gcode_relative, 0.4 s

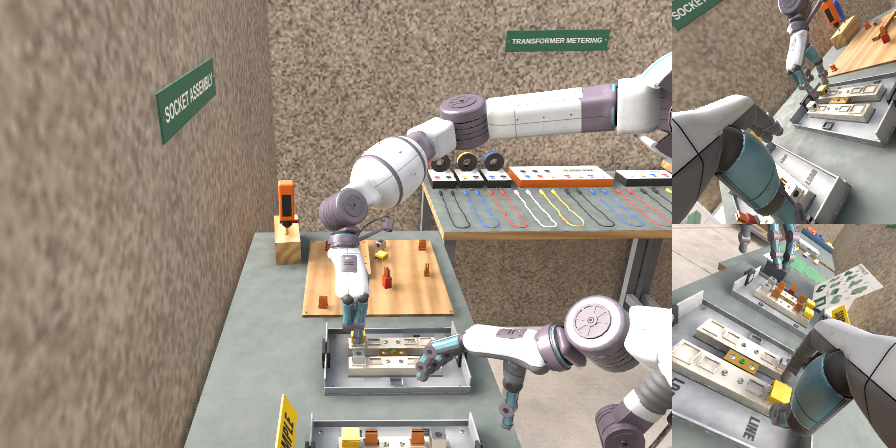R 748 97 914, -4 3 -100, -6 100 3, 18, tips 21 32 153, 23 85 155, 9 54 90. L 557 345 971, 31 -4 -95, -84 45 -30, 119, tips 21 14 152, 30 -130 154, 6 -130 154. Base. Camera 698 1068 1592, 9 -91 -41, -100 -9 -1

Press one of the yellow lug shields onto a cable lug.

T1 G91 G1 X0.2 Y-7.1 Z14.3 A-0.5 B-0.5 C0.0 S17.9
T1 M100 (middle) 0.0 -0.5 1.7
